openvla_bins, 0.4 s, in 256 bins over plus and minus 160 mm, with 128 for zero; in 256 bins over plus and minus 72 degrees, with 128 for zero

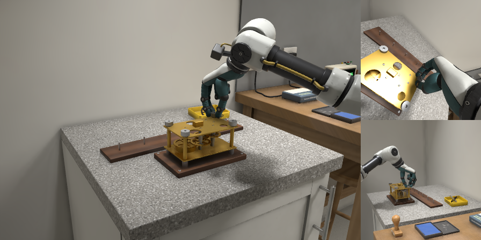R 90 -21 842, -1 95 32, -63 -25 74, 10, tips 15 35 124, 25 59 126, 6 62 125, -10 41 57, -22 41 52. Base. Camera 1227, 0 -95 -32

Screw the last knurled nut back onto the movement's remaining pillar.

127 128 128 128 211 157 0 128 128 128 128 128 128 128 127 128 127 129 127 127 129 127 128 128 128
